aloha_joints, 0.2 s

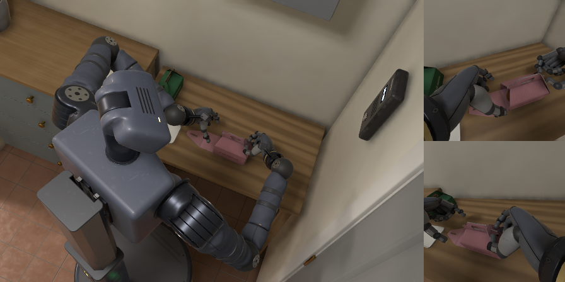R joints 16 24 -18 93 68 -61 9, 522 -90 95, -22 68 -70, 95 31 0, 8, tips 18 31 106, 18 63 108, 6 44 75, -10 40 66, -21 39 59. L joints 66 37 -105 118 10 -66 135, 480 38 95, 15 -50 -85, -94 -33 3, 54, tips 15 1 125, 15 -93 125, 6 -43 74, -10 -40 66, -21 -39 59. Torso joints 767. Base. Camera -217 -401 1448, 42 26 -87, 67 -74 10
[1.153, 0.646, -1.835, 2.051, 0.182, -1.147, 2.361, 0.57, 0.015, 0.001, 0.125, 0.015, -0.093, 0.125, 0.006, -0.043, 0.074, -0.010, -0.040, 0.066, -0.021, -0.039, 0.059, 0.281, 0.413, -0.319, 1.624, 1.180, -1.059, 0.161, 0.08, 0.018, 0.031, 0.106, 0.018, 0.063, 0.108, 0.006, 0.044, 0.075, -0.010, 0.040, 0.066, -0.021, 0.039, 0.059, 0.767, 0.000, 0.000, 0.000]

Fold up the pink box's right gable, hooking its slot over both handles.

[1.179, 0.635, -1.867, 2.043, 0.243, -1.201, 2.298, 0.51, 0.015, -0.002, 0.125, 0.015, -0.089, 0.123, 0.006, -0.043, 0.074, -0.010, -0.040, 0.066, -0.021, -0.039, 0.059, 0.280, 0.412, -0.320, 1.621, 1.180, -1.057, 0.158, 0.08, 0.018, 0.030, 0.106, 0.017, 0.063, 0.108, 0.006, 0.044, 0.075, -0.010, 0.040, 0.066, -0.021, 0.039, 0.059, 0.768, 0.000, 0.000, 0.000]
